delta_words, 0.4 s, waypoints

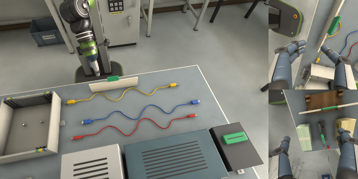R -732 469 235, 0 100 0, 13 0 -99, 126, tips 0 -75 146, 12 74 147, -12 74 147. L -169 514 430, -1 100 0, 42 0 -91, 40, tips 0 29 145, 12 -28 147, -12 -28 147. Base. Camera 1456, 0 85 53, 100 0 0

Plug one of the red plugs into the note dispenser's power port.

R away 1 tipaway 0 L right 0 open 1t500500500i500500499m500500499 B593510452
